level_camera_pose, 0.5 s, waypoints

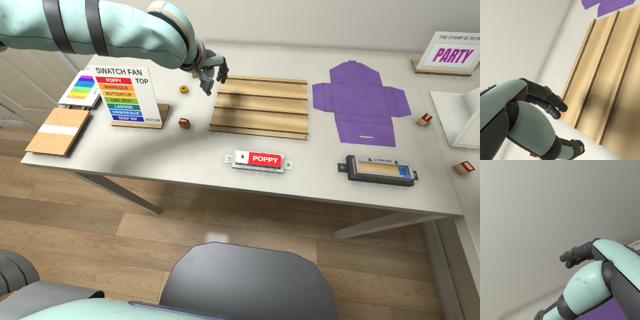R 196 107 282, -62 42 67, 72 -3 69, 81, tips 13 -10 103, 18 89 104, 3 90 105. L -77 369 398, -9 99 6, -55 0 -83, 40, tips 13 -13 105, 20 -66 105, 5 -66 105. Base. Camera 458, -3 90 44, 100 3 0
R549527320438542567572497569081t500500500i500500500m500500500 L481592350491599506445500417040t500500500i500500500m500500500 B500500500

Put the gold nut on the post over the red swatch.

L470595359495600499509500400041t500501500i500501500
